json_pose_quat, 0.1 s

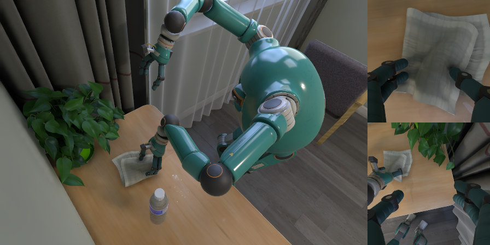R 549 89 304, 34 25 -91, 58 -81 0, 80, tips 0 -49 145, 12 48 147, -12 47 147. L 526 317 23, 36 33 -87, 60 -80 -6, 65, tips 0 42 145, 12 -40 146, -12 -40 146. Camera 421 781 892, -3 -64 -77, -99 -8 11
{"right": {"position": [0.549, 0.089, 0.304], "rotation": [0.068, -0.929, -0.298, -0.206], "gripper": 0.080, "thumb": [0.000, -0.049, 0.145], "index": [0.012, 0.048, 0.147], "middle": [-0.012, 0.047, 0.147]}, "left": {"position": [0.526, 0.317, 0.023], "rotation": [0.105, -0.921, -0.297, -0.228], "gripper": 0.065, "thumb": [0.000, 0.042, 0.145], "index": [0.012, -0.040, 0.146], "middle": [-0.012, -0.040, 0.146]}}

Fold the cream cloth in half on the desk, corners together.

{"right": {"position": [0.550, 0.089, 0.304], "middle": [-0.012, 0.048, 0.147]}, "left": {"position": [0.526, 0.317, 0.022], "rotation": [0.105, -0.921, -0.297, -0.227], "gripper": 0.066, "index": [0.012, -0.041, 0.147], "middle": [-0.012, -0.041, 0.146]}}
